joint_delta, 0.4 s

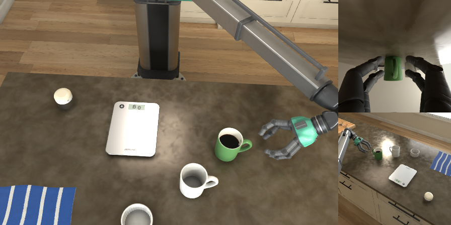R joints -36 294 317 -50 -112 18, 959 451 57, 12 -79 -60, 99 15 0, 50, tips 18 -33 147, 18 33 146, -18 33 146, -18 -33 146. Torso joints 790. Camera 1424 140 893, -56 -2 -83, -5 100 1

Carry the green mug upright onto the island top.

R512495495497510492484t500509500i500491500m500491500r500509500
